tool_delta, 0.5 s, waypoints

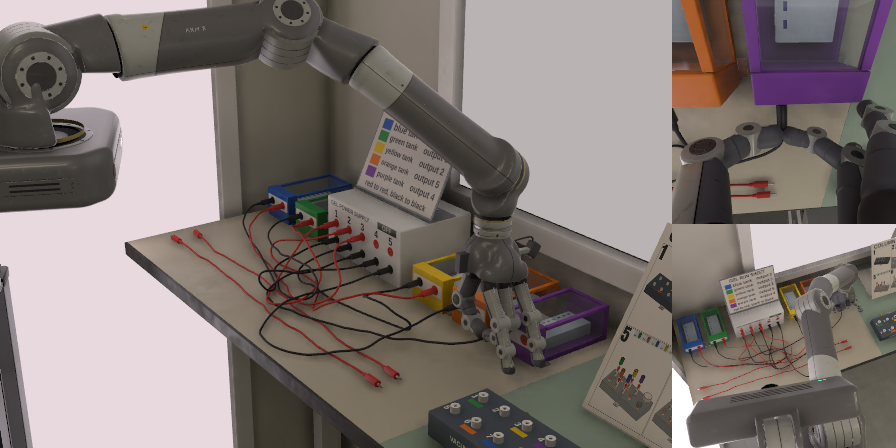R 231 770 1455, -4 99 -10, 50 -7 -86, 0, tips 0 -14 158, 30 95 177, 0 8 160, -30 95 176. Base. Camera 1590, -1 36 93, 100 1 0

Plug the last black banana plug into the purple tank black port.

R509499498500509503500t500506496i500500500m500490494r500500500 B500500500
